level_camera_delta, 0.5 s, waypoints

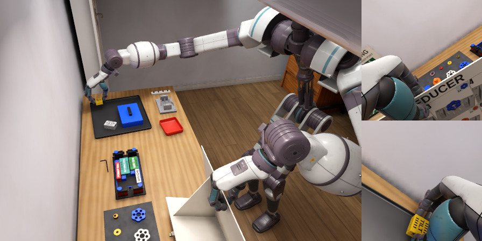R -448 868 1322, 1 100 0, -95 1 -31, 34, tips 21 31 153, 34 85 155, 9 86 154. L 141 646 477, -1 100 0, 97 1 22, 0, tips 22 -47 153, 30 -66 155, 6 -66 154. Base. Camera 943, 2 61 79, 100 -3 0

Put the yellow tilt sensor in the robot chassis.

R574477316500504500485t501510498i499494499m500494498 L500499500t501490497i500507497m499503499 B500500500
